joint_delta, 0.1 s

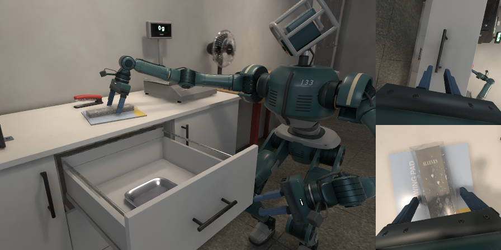R joints 93 54 -64 39 68 -88 -11, 581 -603 262, 34 -11 -93, -14 -99 7, 101. L joints 48 44 -45 81 -71 54 21, 585 158 134, 34 -83 -45, -1 -48 88, 29. Torso joints 164. Camera 1128 421 566, -67 -67 -33, -71 71 0

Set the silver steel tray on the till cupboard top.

R501499500499499499499500 L501500500501500500501500
